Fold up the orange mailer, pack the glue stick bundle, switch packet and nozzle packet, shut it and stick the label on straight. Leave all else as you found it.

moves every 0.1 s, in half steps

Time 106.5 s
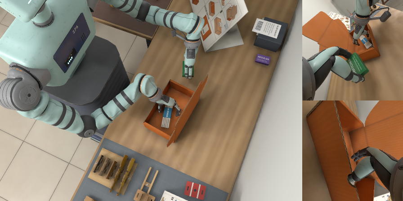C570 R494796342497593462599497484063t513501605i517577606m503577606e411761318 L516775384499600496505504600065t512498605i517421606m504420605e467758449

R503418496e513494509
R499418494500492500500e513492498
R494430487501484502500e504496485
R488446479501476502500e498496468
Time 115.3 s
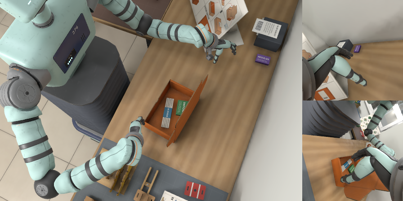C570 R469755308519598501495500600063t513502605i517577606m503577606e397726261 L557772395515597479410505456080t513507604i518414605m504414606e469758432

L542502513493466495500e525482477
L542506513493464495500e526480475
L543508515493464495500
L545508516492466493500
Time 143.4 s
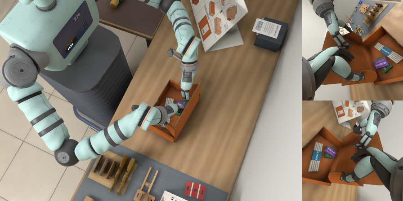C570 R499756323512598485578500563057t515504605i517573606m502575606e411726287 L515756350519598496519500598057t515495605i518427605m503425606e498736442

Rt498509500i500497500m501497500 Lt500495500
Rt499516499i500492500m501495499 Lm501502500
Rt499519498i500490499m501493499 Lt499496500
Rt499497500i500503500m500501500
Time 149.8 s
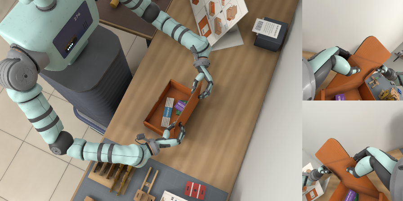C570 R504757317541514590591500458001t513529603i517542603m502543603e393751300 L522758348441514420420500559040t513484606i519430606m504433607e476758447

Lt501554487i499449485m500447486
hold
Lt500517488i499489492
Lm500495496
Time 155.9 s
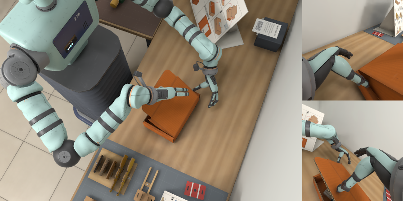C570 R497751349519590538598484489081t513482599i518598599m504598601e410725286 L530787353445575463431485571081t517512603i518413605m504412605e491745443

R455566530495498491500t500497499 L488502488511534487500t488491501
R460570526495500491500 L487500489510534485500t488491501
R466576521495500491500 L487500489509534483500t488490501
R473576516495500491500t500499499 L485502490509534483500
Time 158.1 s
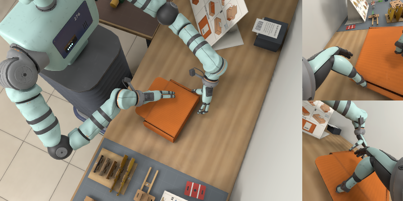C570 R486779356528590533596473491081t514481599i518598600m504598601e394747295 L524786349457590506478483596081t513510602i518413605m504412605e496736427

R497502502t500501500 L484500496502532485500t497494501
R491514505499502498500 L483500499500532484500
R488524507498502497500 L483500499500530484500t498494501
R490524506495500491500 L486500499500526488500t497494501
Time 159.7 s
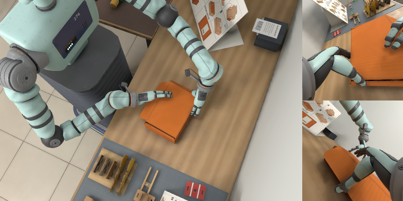C570 R485787356557581514582442499081t517479598i518598600m504598601e380759308 L520786348476595519506482598081t512508602i516411604m504412605e495734424

R517462490t496504501 Li503502501
R520462490 Lt499496501i503503501
R522464489t497503501 Li504503501
R522466487t497503501 Lt502495501i504504501
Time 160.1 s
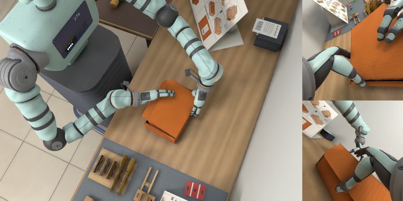C570 R488781354557581514582442499081t516481598i518598600m504598601e384756304 L520786348476595519506482598081t511509602i516411604m504412605e495734424

R524470486e529480478 Lt498495501
R527478484 Lt499495501i504504501
R525486483t498502501
Rt499502501 Lt501495501
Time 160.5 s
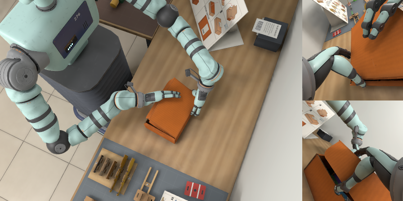C570 R494776351557581514582442499081t515481598i518598600m504598601e390753301 L520786349476595519506482598081t511509602i517411604m504412605e496734424

Lt499495501i503506501
Rt499502501 Li503507502
R502496499 Lt500496501i503509502
Rt501502502 Lt501496501i502511503
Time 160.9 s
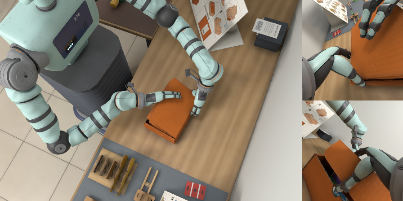C570 R494776350557581514582442499081t516481598i518598600m504598601e390753301 L520786348476595519506482598081t511508602i518412604m504412605e496734424

Lt499496501i502513503
Rt500502502 Lt500496501i502514503
Rt498504502 Lt501496501i501515503
Rt498506502i500487505m500485504 Lt499495501
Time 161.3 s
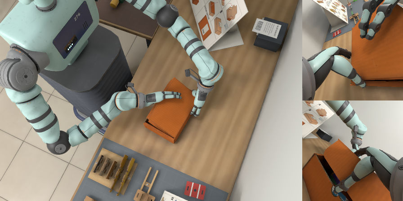C570 R494776350557581514582442499081t517479599i518598600m504598601e390753301 L520786348476595519506482598081t511510601i518415605m504412605e496734424

Ri500478506m500480504 Lt500494502
Ri500478505m500480503 Lt501495502
Ri500483502m500482502 Lt499494501
Ri500490500m500483501
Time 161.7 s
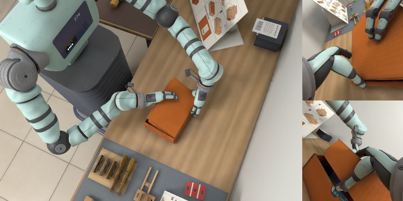C570 R494776350557581514582442499080t517482599i518574605m504574605e390753301 L520786348476595518506483598081t510510601i518417605m504412605e495734424

Lt500493502
Ri500491499m500490499 Lt501494502
Ri500488499m500486498 Lt499494501
Ri500487499m500482496 Lt500494502
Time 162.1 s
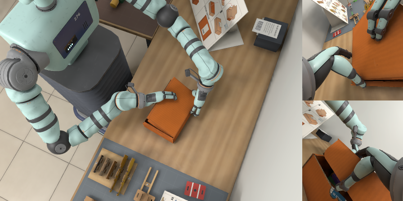C570 R494775350558580514581442499073t517482599i518569605m503566606e390753301 L520786348476595518506483598081t511510602i518419606m504412605e495734424

Ri500487500m500482496 Lt501494502
Rm500482494 Lt499494501
Ri500499501m500486495 Li500506501
Lt499495501
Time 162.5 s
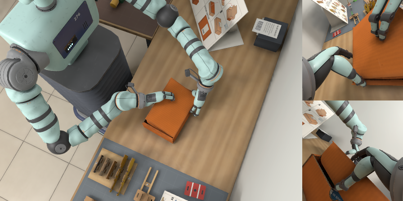C570 R494776350558580514581442499061t518482600i518559605m503553603e390753301 L520786348476595519506482598079t512508602i518422607m504412605e495734424

Lt498495501
R498498501495502499500
R500498500490506499500
R501500502485510498500 Li500505500
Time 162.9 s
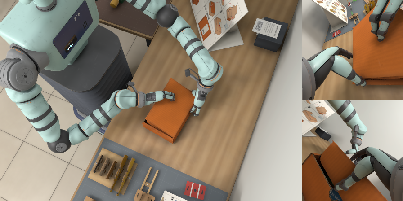C570 R495776350559581508581441500062t518482599i518562606m503551602e390754302 L520786348476595519506482598078t512507603i518422607m504412605e496734424

R501502502476514496500
R503504501473516498500 Lt497496500i500504500
R504504500473518502500 Lt496496500
R508506498485514509500 Li500504501
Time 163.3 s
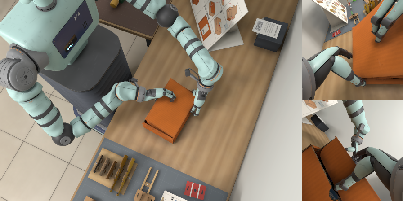C570 R495777350558580486581441500061t518482599i518562606m503549601e391758310 L520786349476595519506482598077t511507603i517422606m504412605e496734424

R510508494502506520500 Lt500502500i500499500m500501500
R509510492514502527500e531484489 Lt501498501i500498500m500503500
R508510493518500529500i500507500m501520506 Lt501492502i501501501m500505501
R504512495519500531500m503521506 Lt501486503i501505502m500506501
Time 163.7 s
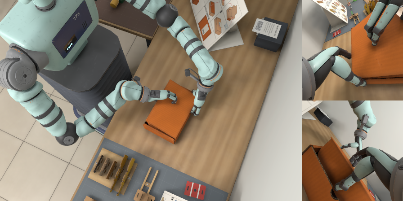C570 R496779349545589491589455495063t518482599i518563606m503552601e396757310 L520786349476595519506482598078t512508603i515419606m504414605e495734424

R502512499519498531500m505521505 Lt501485504i502504502m500504501
R497510502519498531500m506522501 Lt500490503i502501500m499500500
R493512504519498531500i500501500m503511501 Lt500494502i502499500m500498500
R496512505515500526500m500505501 Lt500497501i502497500m500497500
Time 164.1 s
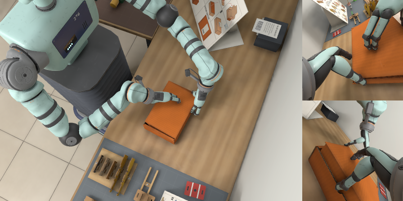C570 R494782349522597505597479490079t516484600i518571606m508581607e400754308 L520786348476595519506482598075t513506605i516420607m503417606e496734424

R496508505512500521500 Lt500498500i502495499m500497499
R496502505508498514500i500498499 Lt500498501
Lt500498501i501496499
Ri500499500 Li501497499m500499500
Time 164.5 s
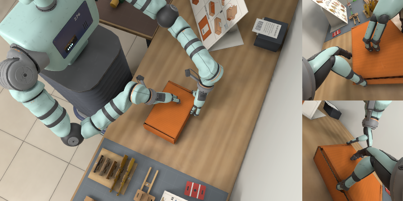C570 R494783350514599510599487490078t515485600i518569605m507581607e402753308 L520786348476595519507482598081t513509604i517416606m503414605e496734424

Ri500501500 Lt500498500m500499500
hold
Lt500498501
L498496501500500500500t500495502i500499500
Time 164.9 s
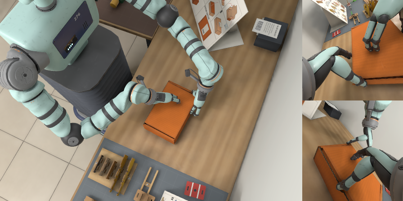C570 R494783350514598510599487490078t515485600i518570605m507581607e402753308 L520786348476595519507482598081t513509604i517416606m503413605e496734424

R498498501 Lm500501500
hold
hold
hold
R498502501503500505500m500499500
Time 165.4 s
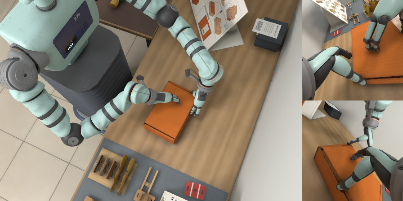C570 R494783350514599510599487490078t515485600i518570605m507581607e402753308 L520786348476595520507481598080t513507604i517415606m503414605e496734424

R500504500507500512500m501502500 Lt500498501m500499500
R500506500509500515500 Lt500501500i500497499m500497500
R498506501508500514500 L499496503t500503499i500496499m500496500
R498506501505500509500 L503480505t500503499i500496499
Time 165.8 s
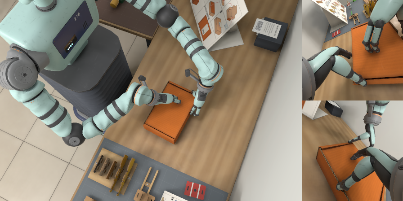C570 R493783350506599516599496490079t515485600i518570605m507583606e404752308 L520786348476595520507481598081t513508604i518413605m503412605e496734424

R499506503 L509462507t500503499
R499496503 L511454507
R499484503 L511456507
R499472503 L506470506
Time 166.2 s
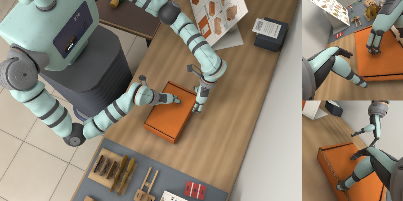C570 R494782350504599516599498489079t515485600i518570605m508583607e405752308 L523777350476595519507482598081t513511603i518412605m503410605e498731426

R498470501
R497480499
hold
L498498501
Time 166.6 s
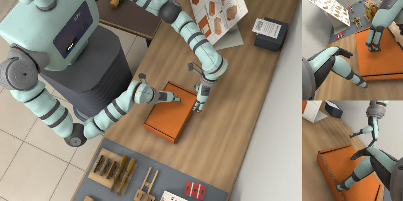C570 R493778350504599517599498490079t515485600i518570605m508583607e406751307 L523776350476595519507482598081t513511603i518412605m503410605e499731426

R498498501
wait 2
R497496502
R494496501
hold
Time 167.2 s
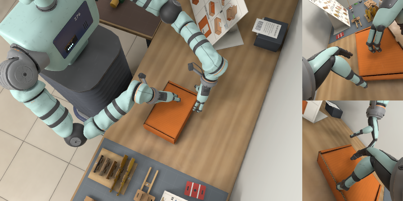C570 R493778351504599517599498490079t515485600i518570605m508583607e406751307 L523776350476595519507482598081t513511603i518412605m503410605e499731426

hold
hold
Re512480481 L498496501
R499496503e528446450
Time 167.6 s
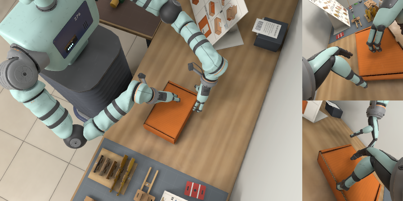C570 R493778351504599516599498490079t515485600i518570605m508583607e407749306 L523776350476595519507482598081t513511603i518412605m503410605e499731426

Re539422437
Re542410442
Re546406452
Re546404463
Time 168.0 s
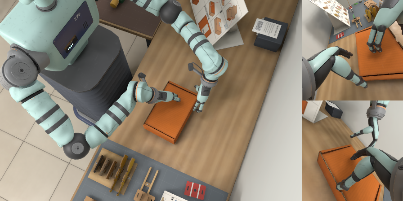C570 R493778351504599516599498489079t515485600i518570605m508583607e415731293 L523776350476595519507482598081t513511603i518412605m503410605e499730426

Re547404477
R493496485501504502500t498505503i500518500m496507498e528422481 L504494500499496498500t500495502i500506501m500506500
R484496465501512502500e496462477 L513494499498490492500t500489501i500512501m500511500
R474494441503520501500m496506498e464488468 L527492498497482488500t500489501m500512500
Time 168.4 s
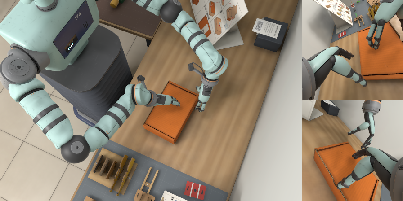C570 R491778346505598517599498483081t513488603i518586605m505589606e420716288 L525776349478596517501483598074t513506604i517421607m503418605e499730427

R465494418506526499500t499502501i500506498e442494458 L539490495495474484500t500489500m500512500
R460496407506530499500 L545488494495470480500t500492500i500506499m500512500
R458496404505534501500 L545490497495470480500t500494499i500508500m500510500
R462496406504532500500 L548488502495470480500t500492500i500503500m500505500
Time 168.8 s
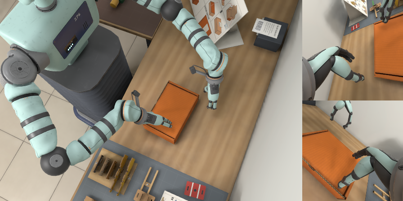C570 R483778325509598520592499460081t513489603i518587605m503590605e405715278 L536774348488599510477487596052t513495605i517430606m503431605e500730429

R465498414504530500500 L550488505495470480500t500497500i500504500m500503500
R471510433504524500500e457492484 L551486507494470478500t500497500i500503500
R482530462502514499500 L549488508494470478500t500498500
R493550485500508500500 L548488513495470480500
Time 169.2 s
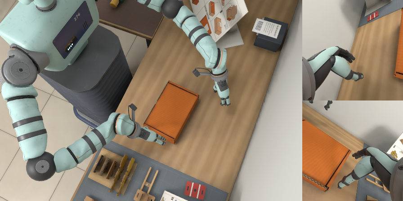C570 R478782312513597521585500447081t513489603i518587605m503590605e395714275 L548772349502600505454496589046t513491605i517433606m503433605e501730431

R499568498 L548486518495470480500i500502500m500501500
R500560512498502501500 L546486519495470480500t500491499i500507499m500504499
R498536527500506500500 L546486522495470480500t500500499i500501500m500501500
R491516543499514498500 L545486524494470478500t500500499i500498500m500499500
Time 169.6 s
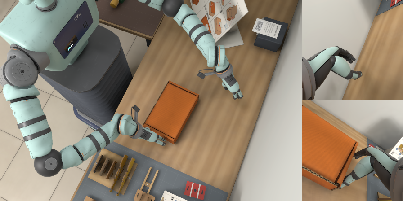C570 R478794316513597520582501443081t512489603i518587605m503590605e396723279 L559769353516599503435508576038t513486604i517436605m504435605e501730434

R482504560499524498500e515544528 L543486528494468478500t500503500
R479498573500530500500 L542486531495468480500
R478496576500532500500 L540486532495470480500
R481498577498532501500 L538488536495470480500
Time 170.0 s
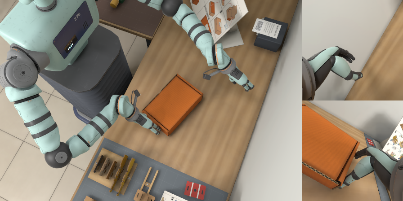C570 R474794329518597517570500429081t512489603i518587605m503590605e398735286 L568767359528596504423520561043t513489604i517433606m503433605e500732436

R485498579498534501500 L536488537495470480500
R489496579500534500500t501499500 L533488539497468479500
R494496579499534498500 L530488542497468479500
R498498578497534499500 L527488545495470480500
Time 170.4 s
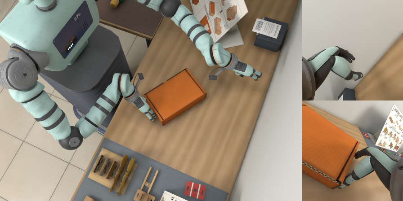C570 R472794347522597512547500412081t512489603i518587605m503590605e401751305 L577765368542590509415536538043t513489604i517433606m504433605e498735436

R504498580498534501500 L524490544495470480500
R510496578500534500500 L521492546497468479500
R514498578500532500500 L517492548498468480500e495508499
R516498570499530498500 L514492550496468481500
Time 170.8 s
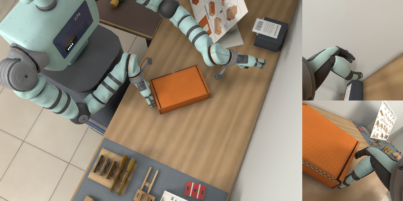C570 R475794364523597506524500403081t513489603i518587605m503590605e404762332 L582763379552584517415550516043t513489604i517433606m504433605e497737437

R513496557499524498500 L512494551495470480500
R498488532500514500500 L508496549497470479500
R473478502500502500500 L504498549497468479500
R457464486501488497500 L499498549495468480500
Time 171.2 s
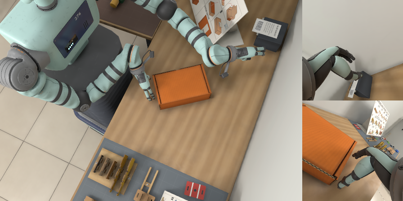C570 R474792369523597504515500401081t513489603i518587605m503590605e402764345 L585763389558577525421561497043t513489604i517433606m503433605e494741437

R452448487501476497500 L495498550496470481500
R454438493500468500500e453514488 L492502549498470480500
R458436497498464501500e456512496 L491506552497468479500
R466442497498466501500e466508497 L488508554495468480500
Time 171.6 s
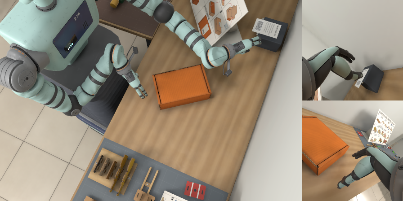C570 R464778367523597510539500408081t513489603i518587605m503590605e392767343 L584764402562568538436572475043t513489604i517433606m504433605e491744436

R471452499498472501500e474506499 L484510551496470481500
R480468498498482501500e484504500 L485508544497472483500
R489486497500492500500e493502500 L486506534496478486500
L490502522499486491500
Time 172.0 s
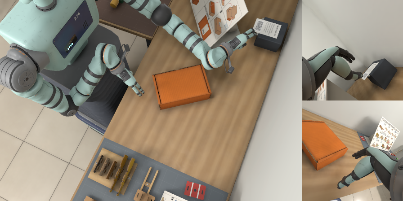C570 R460773367521597512550500413081t513489603i518587605m503590605e388768343 L581766412562563547450578462043t513489604i517433606m503433605e489746434

hold
L497498502
hold
hold
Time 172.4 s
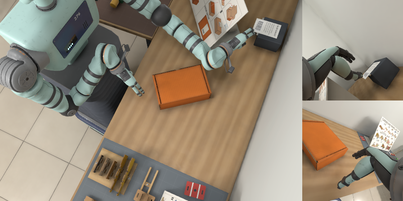C570 R460773367521597512549500413081t513489603i518587605m503590605e388768343 L581766412562562548451579462043t513489604i517433606m503433605e488746434

E508501
E532502
E565503
E596505
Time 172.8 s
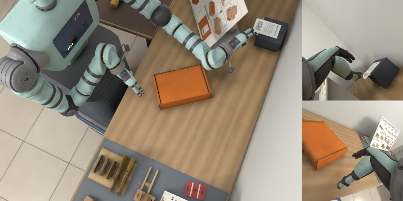C570 R460773367521597512549500413081t513489603i518587605m503590605e388768343 L581766412562562548451579462043t513489604i517433606m503433605e488746434

E612506
E609506
E587505
E553503
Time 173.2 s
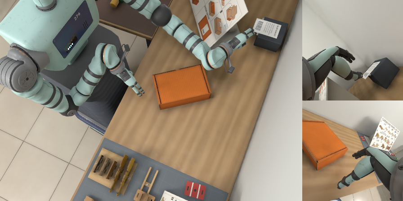C570 R460773367521597512549500413081t513489603i518587605m503590605e388768343 L581766412562562548451578462043t513489604i517433606m503433605e488746434

hold
hold
hold
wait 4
L498496504500498500500 B500500499
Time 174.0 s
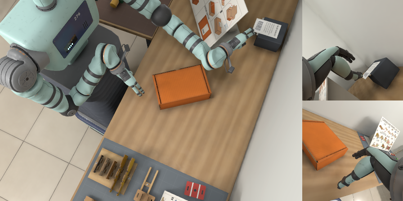C570 R460773367521597512549500413081t513489603i518587605m503590605e388768343 L581766412562562548451578462043t513489604i517433606m503433605e488746434

L497496508 B500500497
L497494512 B500500495
L498496518500498498500 B500500494
L498496522498496498500 B500500492
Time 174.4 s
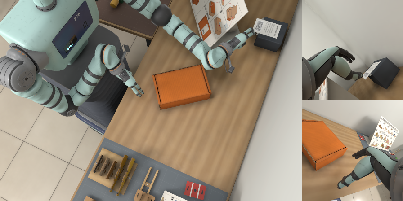C570 R460773366521597512548500412081t513489603i518587605m503590605e387768343 L581766413562562548451579462043t513489604i517433606m503433605e489747434

L497496524500496500500 B499500491
L497496528500494500500 B499499489
L497496534500494500500 B500499487
L497494536500494500500 B500500486
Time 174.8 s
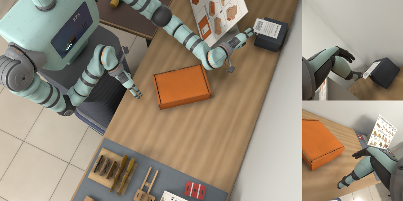C570 R458773364522597511545500411081t513489603i518587605m503590605e385768343 L581766413562562548452578461043t513489604i517433606m503433605e489748434

L497496540500494500500 B499500485
L497498546500494500500 B499499483
L496496548500492500500e501504530 B499499482
L494494548500492498500e501502530 B499500481
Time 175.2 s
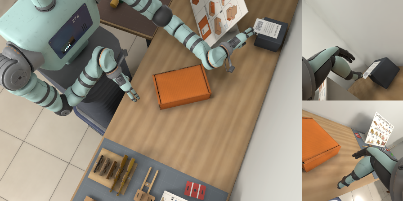C570 R456773361522597510541500409081t513489603i518587605m503590605e381768344 L581766413562562548451578461043t513489604i517433606m503433605e490749436

L495496552502492498500e497504530 B499500479
L496496556502490500500e496504528 B499500478
L497496558500490500500e496506530 B499499478
L496496558500490500500 B499499478
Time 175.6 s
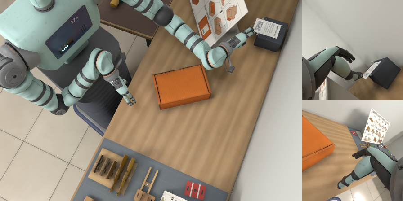C570 R453773357523597509536500407081t513489603i518587605m503590605e377768344 L581766413562562548452579461043t513489604i517433606m503433605e490751437

L495496558500490500500 B499500477
L496496560500490500500 B499500477
L497496562500490500500 B499499476
L496496563500490500500 B499499476
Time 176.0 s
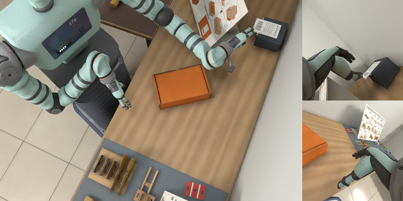C570 R449773353523597507528500404081t513489603i518587605m503590605e373768346 L581766413562562548451578461043t513489604i517433606m503433605e491752437

L495496561502490498500 B499499476
L494496561502490498500 B499499476
L495494559500490500500 B499500476
L496496560500490500500e498498535 B499500477
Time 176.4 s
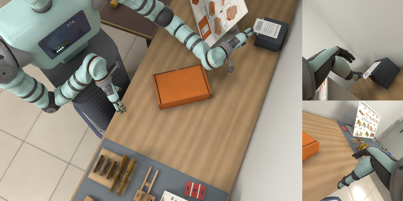C570 R444773349524597505521500402081t513489603i518587605m503590605e368768348 L581766413562562548452578461043t513489604i517433606m503433605e491753438

L497498560500490500500 B500499477
L496496558500490500500 B500499478
L494494553502490500500 B499500479
L495494553502492500500 B499500479
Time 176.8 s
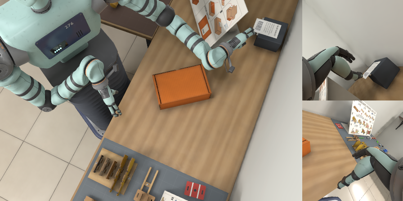C570 R440773345524597504514500401081t513489603i518587605m503590605e364768349 L581766413562562549452578461043t513489604i517433606m503433605e492753438

L497496552500492500500 B499499480
L497496549499492498500 B499499482
L497496545499492498500 B499500483
L496496541500494500500 B499500484
